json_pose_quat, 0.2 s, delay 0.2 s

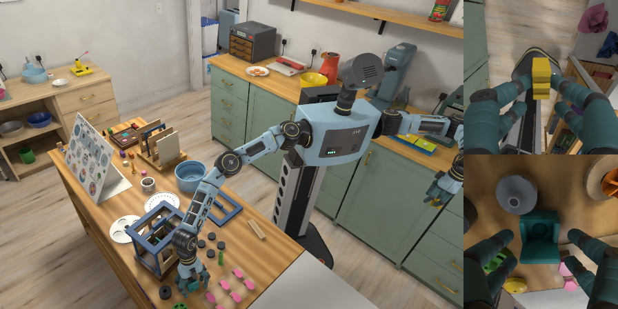R 390 -679 36, 25 6 -97, -23 97 0, 60, tips 19 -38 131, 19 38 131, -19 38 131, -19 -38 131. L 388 263 280, -11 -9 -99, 62 -78 1, 13, tips 19 15 131, 19 -14 131, -19 -25 131, -19 25 131. Base. Camera 925 -714 1100, -74 22 -63, 25 97 4
{"right": {"position": [0.390, -0.679, 0.036], "rotation": [0.126, -0.116, 0.985, 0.014], "gripper": 0.060, "thumb": [0.019, -0.038, 0.131], "index": [0.019, 0.038, 0.131], "middle": [-0.019, 0.038, 0.131], "ring": [-0.019, -0.038, 0.131]}, "left": {"position": [0.388, 0.263, 0.280], "rotation": [0.027, 0.942, 0.328, -0.067], "gripper": 0.013, "thumb": [0.019, 0.015, 0.131], "index": [0.019, -0.014, 0.131], "middle": [-0.019, -0.025, 0.131], "ring": [-0.019, 0.025, 0.131]}, "base": [0.000, 0.000, 0.000]}

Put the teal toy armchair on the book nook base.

{"right": {"position": [0.390, -0.680, 0.034], "rotation": [0.126, -0.115, 0.985, 0.013], "gripper": 0.039, "thumb": [0.019, -0.026, 0.131], "index": [0.019, 0.027, 0.131]}, "left": {"position": [0.387, 0.263, 0.280], "gripper": 0.000, "thumb": [0.019, 0.008, 0.129], "index": [0.019, -0.003, 0.127]}}
